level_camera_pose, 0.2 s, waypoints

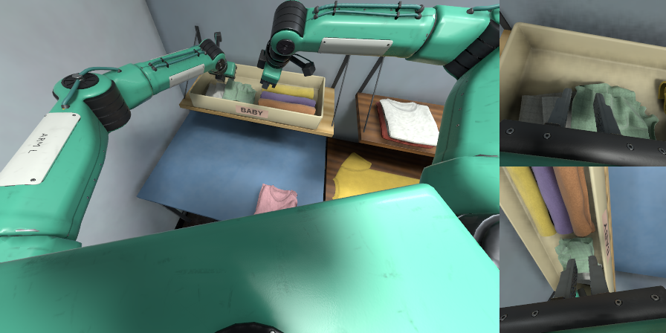R 57 347 531, -13 88 46, -27 42 -87, 17. L -99 456 737, 14 75 65, 97 3 -26, 33. Base. Camera 857, 0 87 50, 100 0 0
R514587383487588546473542413017 L475614434514575565597503474033 B500500500

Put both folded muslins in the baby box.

L476618436514575564597503474035
